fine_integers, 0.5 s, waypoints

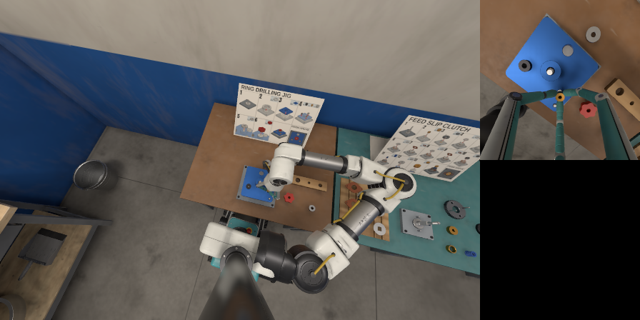R 296 -66 92, 0 0 -100, 25 -97 0, 15, tips 0 -14 198, 12 7 199, -12 7 199. Base. Camera 85 11 954, 34 11 -93, 30 -95 0
29575,-6617,9188,31160,3978,-15,1510,0,-1353,19836,1236,678,19852,-1236,701,19852,0,0,0

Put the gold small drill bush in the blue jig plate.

29505,-6584,8778,31173,3990,-54,12,0,-445,19540,-10,-17,19400,-1,-18,19400,-3,-1,1
